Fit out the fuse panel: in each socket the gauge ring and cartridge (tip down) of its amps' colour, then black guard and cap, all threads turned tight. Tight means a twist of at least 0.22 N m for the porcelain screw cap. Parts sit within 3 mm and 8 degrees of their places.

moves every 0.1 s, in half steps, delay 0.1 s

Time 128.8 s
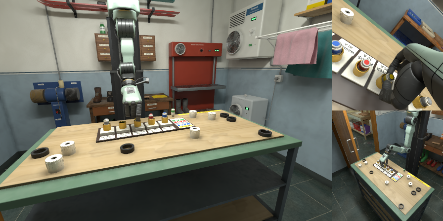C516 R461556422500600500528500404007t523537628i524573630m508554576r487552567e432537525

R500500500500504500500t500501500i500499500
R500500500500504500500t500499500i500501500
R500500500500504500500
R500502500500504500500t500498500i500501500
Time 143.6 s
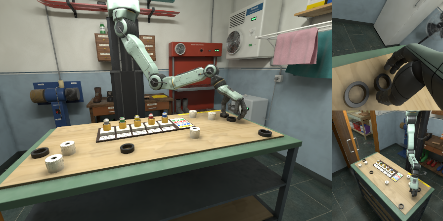C516 R585561453500600500578500438059t520518649i531596650m508596650r487549579e483519506

Rt500501500i500499500m500499500r500500501
Rt500504500i500497500m500497500r500500499
Rt500499500i500501500m501500500r500500501
Ri500501500
Rt500501500i500498500m500498500
Rt500505500i500495500m500495500
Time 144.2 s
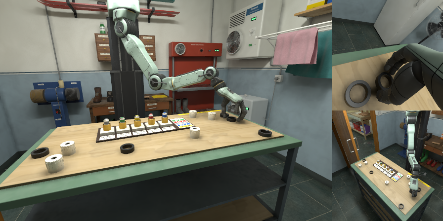C516 R585562453500600500578500438056t520519649i531594650m508594650r487548579e482519506

Ri500495500m500495500
Rt500504500i500495500m500495500
Rt500504500i500495500m500495500
Rt500499500i500495500m500499500
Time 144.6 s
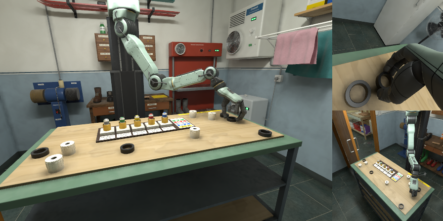C516 R585562453500600500578500438046t520524649i531589650m508589650r487549580e482519506

Rt499500500i500499500m500499500
Rt500506499i500499499m500497499r500500499
Rt501512498i499497499m500495498r500500496
Rt501514497i499495499m500494498
